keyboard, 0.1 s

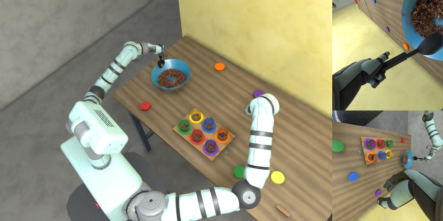R 246 964 577, 60 77 24, -74 41 53, 26, tips 13 20 104, 17 59 105, 4 59 105. L -159 1049 1110, 38 36 85, -91 -4 42, 0, tips 55 -80 66, 19 -34 51, 4 -35 46. Base. Camera 1292, -11 83 54, 99 13 0

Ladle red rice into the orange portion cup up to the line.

R> x1 L> a1 f1 w1
